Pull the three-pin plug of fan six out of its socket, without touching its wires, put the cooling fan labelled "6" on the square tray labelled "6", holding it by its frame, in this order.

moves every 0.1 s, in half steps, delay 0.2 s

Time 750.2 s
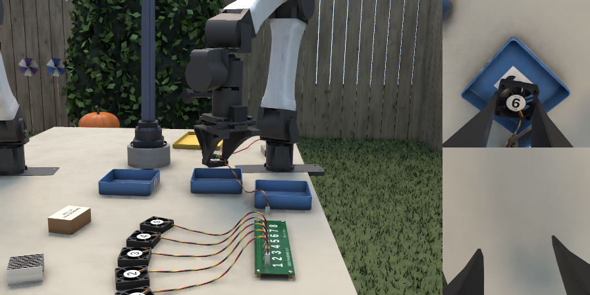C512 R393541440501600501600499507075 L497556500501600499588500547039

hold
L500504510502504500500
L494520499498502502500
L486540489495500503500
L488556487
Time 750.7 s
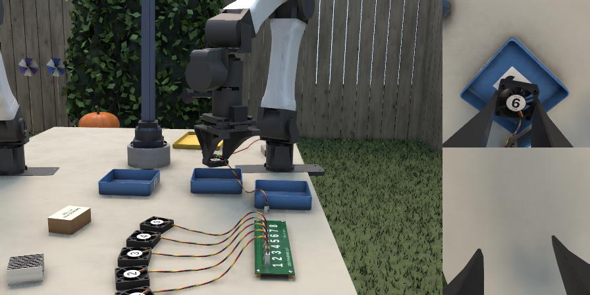C512 R393541440501600501600499507075 L498556501501600499588499547039

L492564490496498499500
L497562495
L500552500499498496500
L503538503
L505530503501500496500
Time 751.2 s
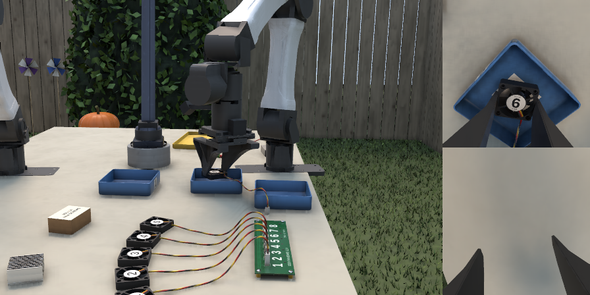C512 R393541440501600501600499507075 L497563500501600499588500548039

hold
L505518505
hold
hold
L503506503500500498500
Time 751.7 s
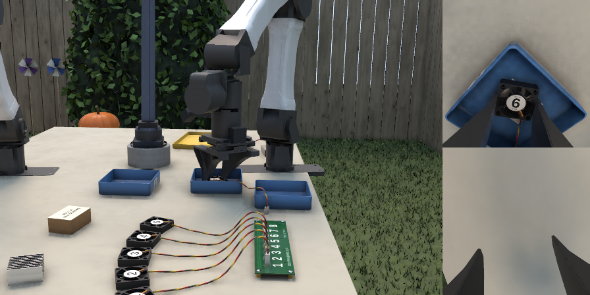C512 R393541440501600501600499507075 L497567500502600498588499548039

L504504501498500500514
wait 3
L503498503498500498500
L513470515505500495500
L521438527510500490500
L523400527
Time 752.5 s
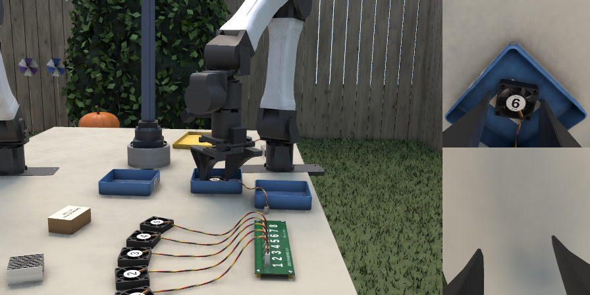C512 R393541440501600501600499507075 L497567500501600498588499548053

L515372516505500495500
L504372501498498500500
L499396496494498501500
L499428496496498501500
L499454496496498501500
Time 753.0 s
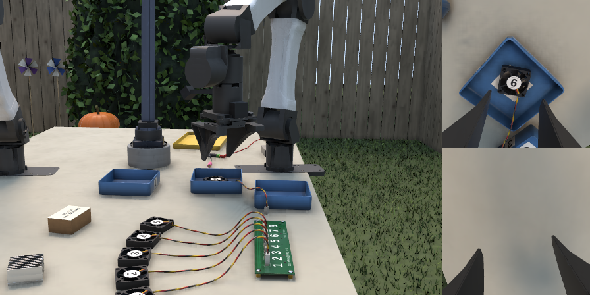C512 R393541440501600501600499507075 L498553501502600499588498548053

hold
hold
hold
hold
hold
